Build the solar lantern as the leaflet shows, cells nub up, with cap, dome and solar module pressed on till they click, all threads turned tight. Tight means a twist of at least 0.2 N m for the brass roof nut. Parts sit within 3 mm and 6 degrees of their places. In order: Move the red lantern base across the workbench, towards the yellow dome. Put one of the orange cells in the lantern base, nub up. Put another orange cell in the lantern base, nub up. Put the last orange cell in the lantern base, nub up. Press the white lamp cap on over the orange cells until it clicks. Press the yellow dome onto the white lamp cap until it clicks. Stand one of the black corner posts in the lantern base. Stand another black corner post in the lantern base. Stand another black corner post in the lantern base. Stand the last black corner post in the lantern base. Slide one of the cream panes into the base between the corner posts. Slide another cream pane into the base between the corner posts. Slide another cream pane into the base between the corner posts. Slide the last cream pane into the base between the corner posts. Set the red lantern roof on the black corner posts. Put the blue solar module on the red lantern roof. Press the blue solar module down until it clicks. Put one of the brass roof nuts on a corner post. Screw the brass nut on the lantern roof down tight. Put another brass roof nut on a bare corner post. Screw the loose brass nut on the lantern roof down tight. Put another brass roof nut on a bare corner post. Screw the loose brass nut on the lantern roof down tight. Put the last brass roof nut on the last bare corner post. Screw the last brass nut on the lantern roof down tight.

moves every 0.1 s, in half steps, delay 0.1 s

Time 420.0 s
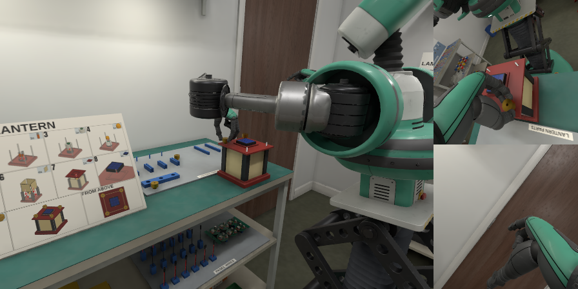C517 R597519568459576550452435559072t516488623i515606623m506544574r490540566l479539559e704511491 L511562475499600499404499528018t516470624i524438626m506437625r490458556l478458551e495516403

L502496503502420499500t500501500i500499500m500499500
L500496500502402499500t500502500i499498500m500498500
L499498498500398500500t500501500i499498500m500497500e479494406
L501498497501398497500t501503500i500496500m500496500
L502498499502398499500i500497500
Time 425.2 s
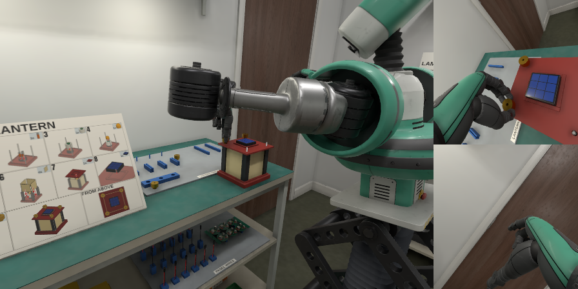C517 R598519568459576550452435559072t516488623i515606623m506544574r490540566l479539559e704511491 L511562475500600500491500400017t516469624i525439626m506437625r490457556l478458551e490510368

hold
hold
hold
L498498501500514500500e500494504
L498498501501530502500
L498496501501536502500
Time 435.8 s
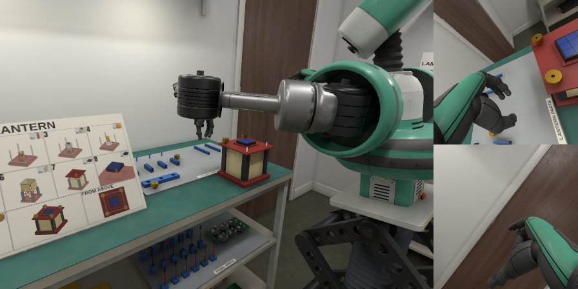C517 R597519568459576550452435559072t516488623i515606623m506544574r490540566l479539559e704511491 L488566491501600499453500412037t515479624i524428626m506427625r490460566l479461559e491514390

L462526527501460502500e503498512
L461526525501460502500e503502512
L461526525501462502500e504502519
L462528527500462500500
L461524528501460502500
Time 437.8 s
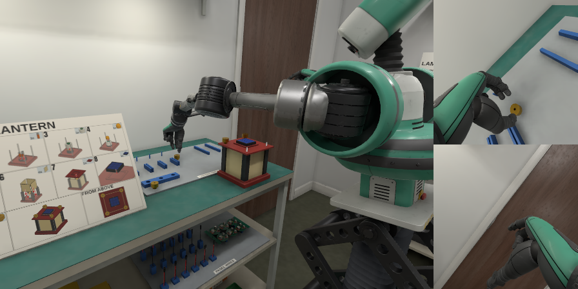C517 R597519568459576550452435559072t516488623i515606623m506544574r490540566l479539559e704511491 L460586511500600500549500413037t515479624i524428626m506427625r490460566l479461559e499518412

hold
L499508498
L497524495
L495538496
L496546498
L499536498
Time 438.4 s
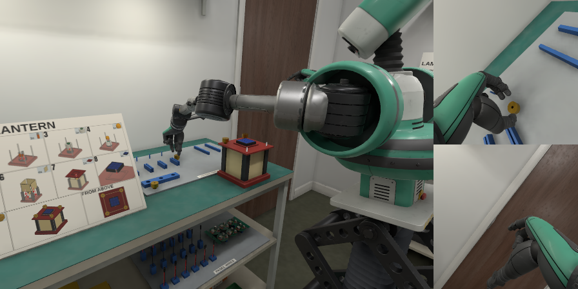C517 R598519568459576550452435559072t516488623i515606623m506544574r490540566l479539559e704511491 L459591511500600500549500413037t515479624i524428626m506427625r490460566l479461559e500520412

hold
hold
Li500502500m500501500
Lt500496501i500506500m500505500
L500500500i500506500
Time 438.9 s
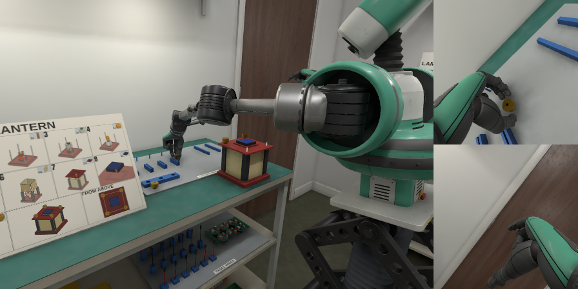C517 R597519568459576550452435559072t516488623i515606623m506544574r490540566l479539559e704511491 L459595511500600500549500413036t515479624i524429626m506427625r490460566l479461559e500523413

Lt500495500i500507500m500505500
Lt500494500i500507500m500505500
Lt500494500i500507500m500505500
Lt500499500m500505500
Li500502499m500505500
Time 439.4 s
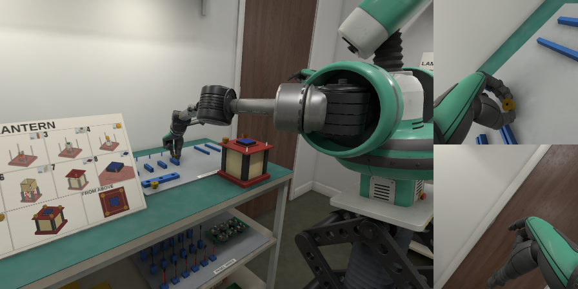C517 R597519568459576550452435559072t516488623i515606623m506544574r490540566l479539559e704511491 L459595511500600500549500413021t514473625i524437627m506437626r490460566l479461559e500523413

Lm500505500
Lm500505500
Lt501493499i499504499m500502499
Lt501485496i498508498m500504497r500500498l500500498
Lt502482495i498509498m500505497r500500497
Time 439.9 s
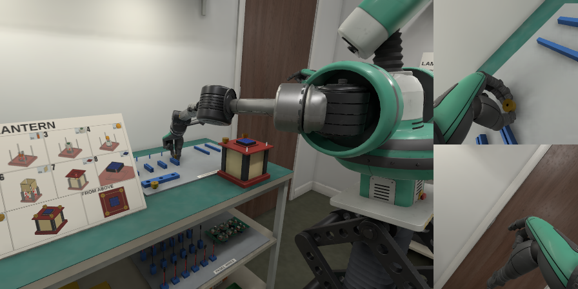C517 R597519568459576550452435559072t516488623i515606623m506544574r490540566l479539559e704511491 L459595511500600500549500413019t515473625i524439626m506440625r490460566l479461559e500523413

Lm500506497l501500497
Li499510497m500507497r500500497
Lt502484496r500500497l501499497
Lm500508497
Lt502483495i498510496r500500497l500500498
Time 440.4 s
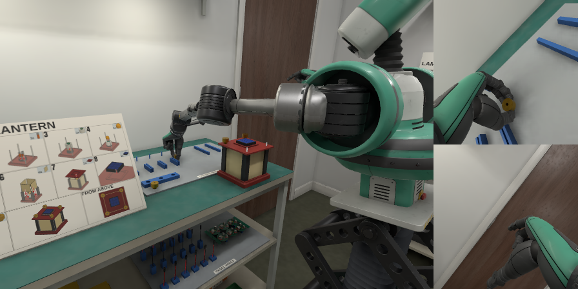C517 R597519568459576550452435559072t516488623i515606623m506544574r490540566l479539559e704511491 L459595511500600500549500413018t514472624i525439626m506440625r490460561l479460555e500523413

Lt502482495l500500498
Lr500499497l500500498
Lm499508496l500499498
Lt503481494i497510497r500499498
Lr500499498l500499499
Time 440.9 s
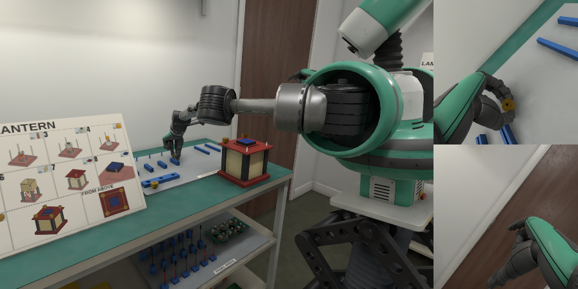C517 R597519568459576550452435559072t516488623i515606623m506544574r490540566l479539559e704511491 L459596511500600500549500413018t514472625i525439625m506440625r490459557l479460552e500523413

L502494499t503480494i498511497l500499499
L513468495500496500500i498512496m500509496r499499499
L531438489500490500500t503480494r499498499e482436469
L555426479500482500500t503479494
L577438468500476500500
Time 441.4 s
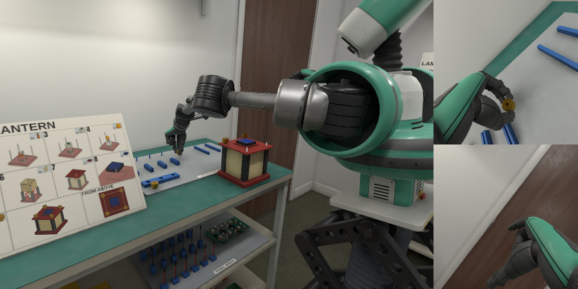C517 R597519568459576550452435559072t516488623i515606623m506544574r490540566l479539559e704511491 L465586508500600500555500416017t514472624i524439626m506440625r490457556l478459551e497512408

L588448464499472498500
L591450465499470498500
L591450465499470498500e504444479
L591450465497472499500e509448483
L590448463496472498500e513452495
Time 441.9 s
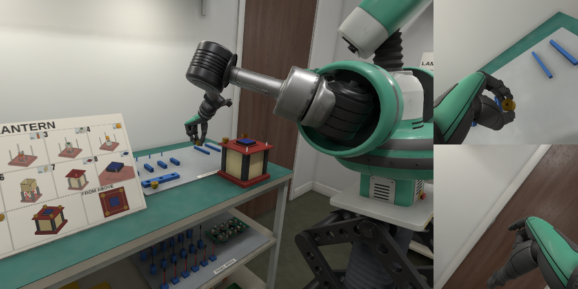C517 R597519568459576550452435559072t516488623i515606623m506544574r490540566l479539559e704511491 L488572499499600501574501433018t514472625i524439626m506440625r490457556l478459551e497496400

L590448463496472498500
L591450465497472499500
L592450464497472499500
L596454462497470499500e526460517
L600460461499468498500e530462524
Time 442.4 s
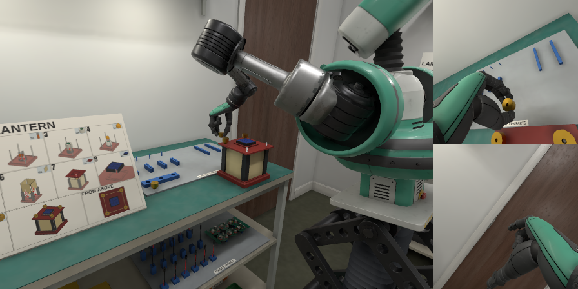C517 R597519568459576550452435559072t516488623i515606623m506544574r490540566l479539559e704511491 L509561490500600501588501452017t514472625i524439626m506440625r490457556l478459551e500488400

L600470461497468499500e536464532
L592480464497470499500
L560488476497480499500
L526496489
hold
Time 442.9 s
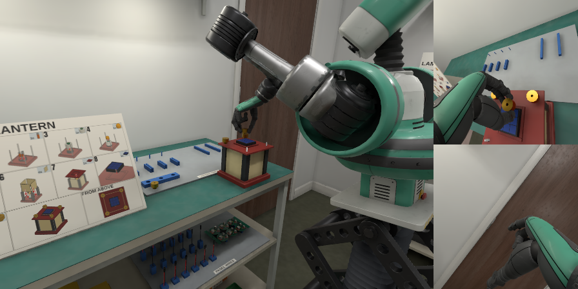C517 R598519568459576550452435559072t516488623i515606623m506544574r490540566l479539559e704511491 L529555481499600501596501474017t514472625i524439626m506440625r490457556l478459551e508480407

hold
hold
hold
B498499500
B490496500
Lt504479493 B477490500
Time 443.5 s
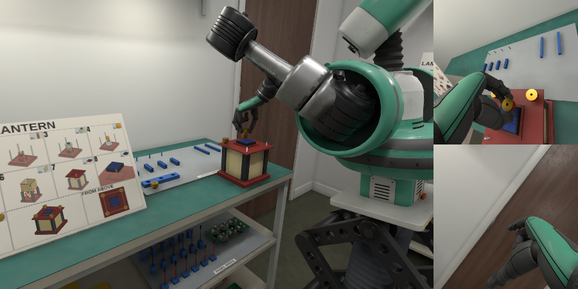C517 R598519568459576550452435559072t516488623i515606623m506544574r490540566l479539559e705511491 L529555481500600500596500474017t514472625i524439626m506440625r490457556l478459551e508480407

B466485499
B461483499
B463484499
B471487499
B484493500
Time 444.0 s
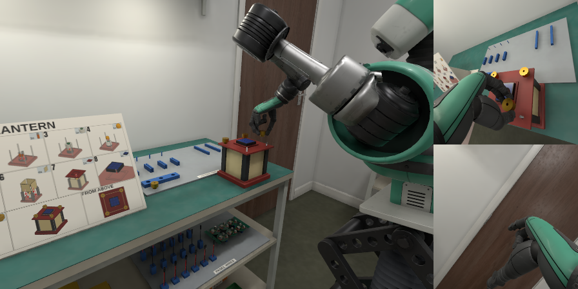C517 R617519558459576550453435559072t516488623i515606623m506544574r490540566l479539559e724511481 L548554472499600500596501473017t515472624i524439626m506440625r490457556l478459551e526480397

hold
hold
hold
hold
hold
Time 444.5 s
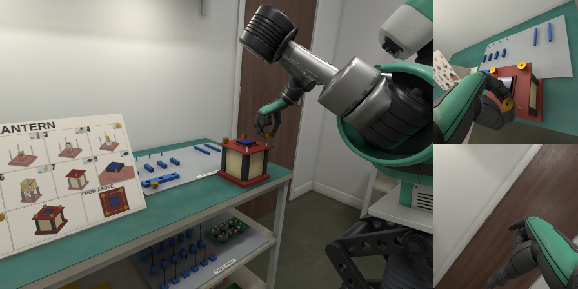C517 R617520558459577550452436559072t516488623i515606623m506544574r490540566l479539559e724511481 L549556471500600500596500473017t515472624i524439626m506440625r490457556l478459551e527480397

hold
hold
hold
hold
hold
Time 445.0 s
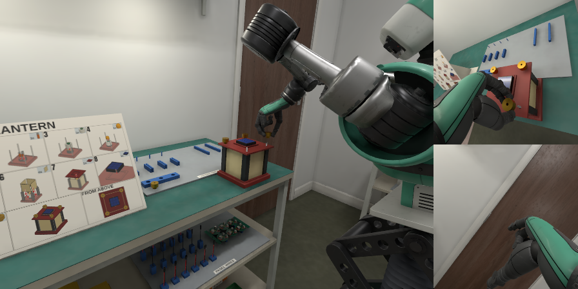C517 R618519558459576550452435559072t516488623i515606623m506544574r490540566l479539559e725511481 L549555471500600500596500473017t515472624i524439626m506440625r490457556l478459551e527480397

hold
hold
hold
hold
hold
hold
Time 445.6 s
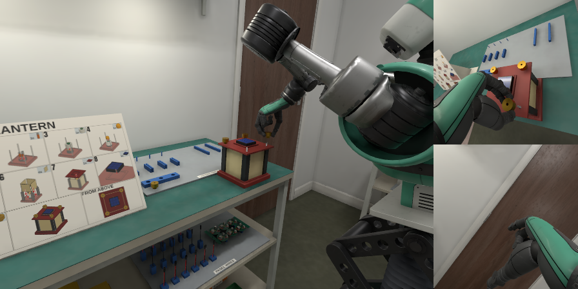C517 R618519558459576550452435559072t516488623i515606623m506544574r490540566l479539559e725511481 L549555471500600500596500473017t515472624i524439626m506440625r490457556l478459551e527480397

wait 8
L499512505502500496500
L497524511506500494500
L498520508506500494500
hold
hold
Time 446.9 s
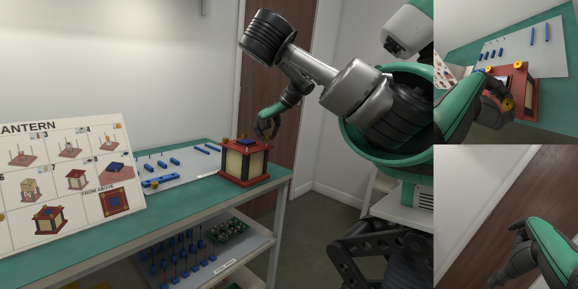C517 R618519558459576550452435559072t516488623i515606623m506544574r490540566l479539559e725511481 L549559473503600503596498473017t515472624i524439626m506440625r490457556l478459551e526483397

hold
hold
hold
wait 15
Lt502479494i498513496
L501498497499500503500
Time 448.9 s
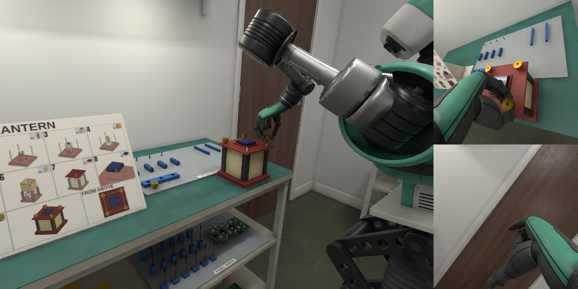C517 R618519558459576550452435559072t516488623i515606623m506544574r490540566l479539559e725511481 L549559473503600503596498473017t515472624i525439626m506440625r490457556l478459551e526483397

L501500497
L502502499501500502500
L500504500
L500506500
L500508500
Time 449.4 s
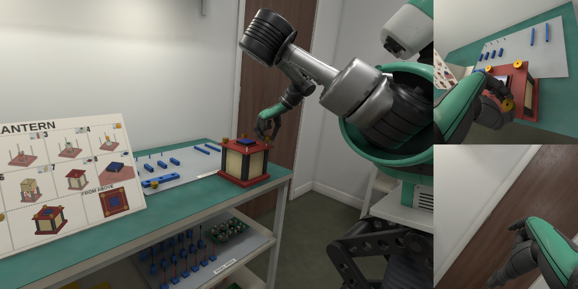C517 R618519558459576550452435559072t516488623i515606623m506544574r490540566l479539559e725511481 L549560473502600503596499473017t513472625i525440626m507440625r490457556l478459551e526483397

L500508500t505479493
L500510500
L502512499
L502508499
hold
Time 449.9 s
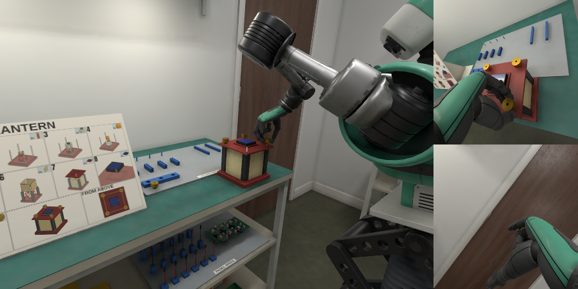C517 R618519558459576550452435559072t516488623i515606623m506544574r490540566l479539559e725511481 L549562472502600503596499473017t514472624i526440626m507440625r490457556l478459551e526484398

L500500500
hold
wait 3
L501498502497504502500
L502498503493514504500t504481494i496511495m499508497
L502498503495552503500t504482495i496511496m499507498e487494470
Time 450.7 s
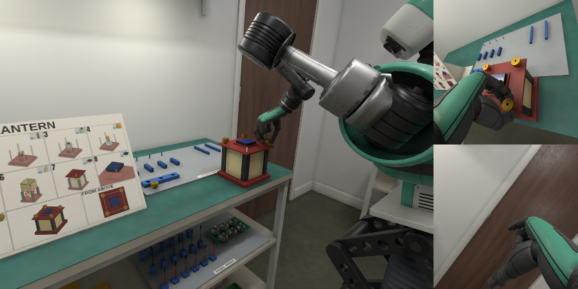C517 R618519558459576550452435559072t516488623i515606623m506544574r490540566l479539559e725511481 L549562473500600501595500469017t514472624i525439626m506440625r490457556l478459551e526484398

L501498502498590501500i497511496
L502498499503610501500t505483495e452516408
L500498500504612500500t504484496
L500498500503604501500i498511496m500506497e465526418
L502498499502594499500
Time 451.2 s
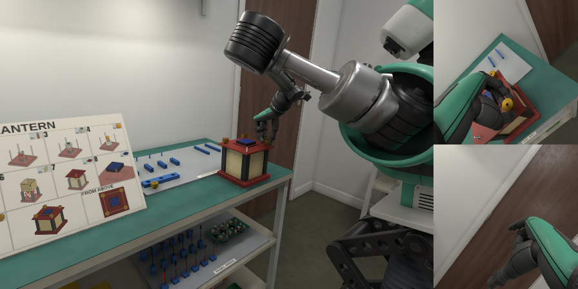C517 R618519558459576550452435559072t516488623i515606623m506544574r490540566l479539559e725511481 L549562473499600500534500406018t515472625i524439626m506440625r490457556l478459551e516488378

L502498499502586499500
L500498500502580499500m500505498
L500498500502578499500
L499500498502578499500e477570497
L497500499501582502500e480590510
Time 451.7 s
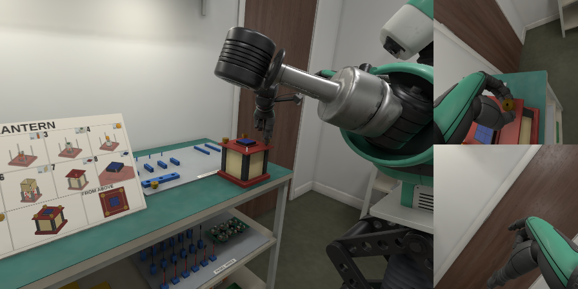C517 R618519558459576550452435559072t516488623i515606623m506544574r490540566l479539559e725511481 L550562473500600500469500405018t515472625i524439626m506440625r490457556l478459551e513495372

L496502498501588502500e488592526
L496500498500598500500
L498502497500608500500t501485496
L499502498500614500500
L499502498500616500500
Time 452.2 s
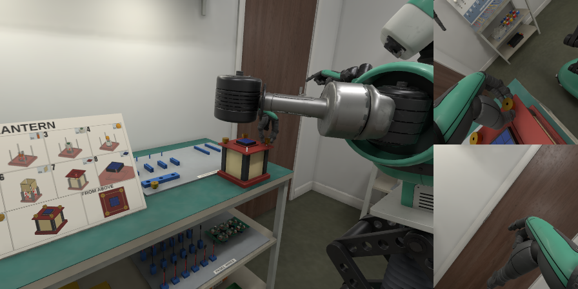C517 R618519558459576550452435559072t516488623i515606623m506544574r490540566l479539559e725511481 L550562473500600501407500463018t515471625i525438626m506439626r490457556l478459551e511514382

L499502498501616502500e543502603
L499502498499612503500t502488497i498510497e550486596
L497500499499574503500t501495499i499504499m500503499
L497500499499524503500t501500500i500499500m500499500
L496500498499464503500t500501500i500499500
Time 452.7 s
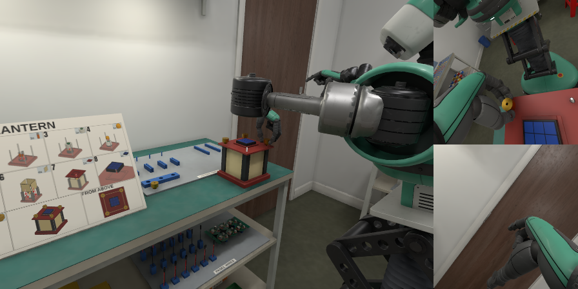C517 R618519558459576550452435559072t516488623i515606623m506544574r490540566l479539559e725511481 L550562473501600500410500544019t514472625i525437626m506438626r490457556l478459551e521515405

L496500498498416501500t500502500i500498500m500499500e462496432
L496498498498390501500t500503500i500498500m500499500
L497498499500382500500t501505500i500495500m500497499e458488395
L498498501502382499500t501503500i499495499m500496498r500501502l501502503
L500498500502384499500t501501500r500502506l501502505e479472410
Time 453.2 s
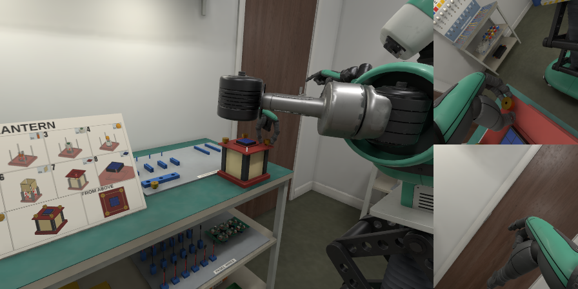C517 R618519558459576550452435559072t516488623i515606623m506544574r490540566l479539559e725511481 L549563473499600499409499457030t515476625i525431626m506432626r490457556l478459551e512513383

L503498501502392499500t500499500i499499499r500502504l500501504e489458427
L504496500502402499500i500501500m501500500r500501506l500501502
L504496500502410499500m500501500r500501505l500500502e504448467
L504498500502414499500i500501500
L504498500502414499500
